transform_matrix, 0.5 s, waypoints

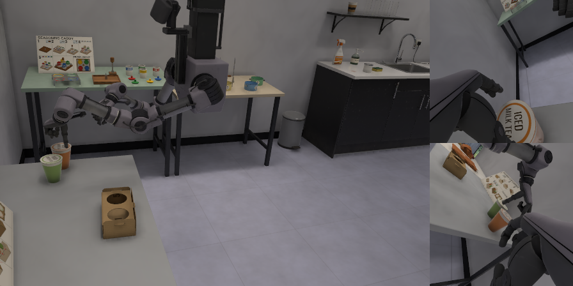R 474 -147 112, 34 14 -93, 61 72 33, 16, tips 15 25 108, 23 68 110, 5 44 75, -11 40 66, -27 37 60. L 678 47 136, 2 -5 -100, -36 93 -5, 96, tips 15 12 123, 26 -104 125, 5 -106 125, -11 -40 66, -27 -37 60. Base. Camera 725 1643 855, -42 -81 -42, -90 42 9
right matrix: -0.717 0.610 0.338 0.474 0.679 0.721 0.138 -0.147 -0.159 0.328 -0.931 0.112; gripper: 0.016; thumb: 0.015 0.025 0.108; index: 0.023 0.068 0.110; middle: 0.005 0.044 0.075; ring: -0.011 0.040 0.066; little: -0.027 0.037 0.060
left matrix: -0.933 -0.361 0.018 0.678 -0.361 0.931 -0.048 0.047 0.000 -0.051 -0.999 0.136; gripper: 0.096; thumb: 0.015 0.012 0.123; index: 0.026 -0.104 0.125; middle: 0.005 -0.106 0.125; ring: -0.011 -0.040 0.066; little: -0.027 -0.037 0.060
base: 0.000 0.000 0.000

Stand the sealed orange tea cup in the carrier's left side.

right matrix: -0.717 0.610 0.337 0.474 0.679 0.721 0.138 -0.147 -0.159 0.328 -0.931 0.112; index: 0.023 0.067 0.110; middle: 0.005 0.044 0.074; ring: -0.011 0.041 0.066
left matrix: -0.929 -0.368 0.019 0.677 -0.369 0.928 -0.048 0.048 0.000 -0.052 -0.999 0.092; index: 0.026 -0.106 0.125
